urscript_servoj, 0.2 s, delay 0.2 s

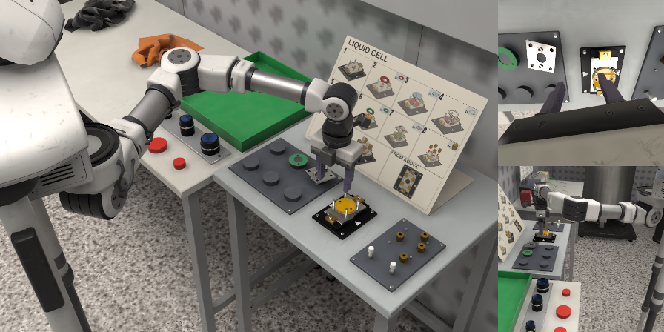R joints -47 98 93 96 82 86 106, 774 -7 79, 0 0 -100, 44 -90 0, 62. Torso joints 593. Base. Camera 188 -878 1006, 30 70 -64, 91 -42 -4
servoj([-0.8230, 1.7155, 1.6273, 1.6766, 1.4368, 1.5000, 1.8438])
rq_move(111)
set_torso([0.593])
set_base([0.000, 0.000, 0.0000])

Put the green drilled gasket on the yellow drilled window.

servoj([-1.0018, 1.7089, 1.6273, 1.6524, 1.4388, 1.5081, 1.6745])
set_base([0.000, 0.000, 0.0001])
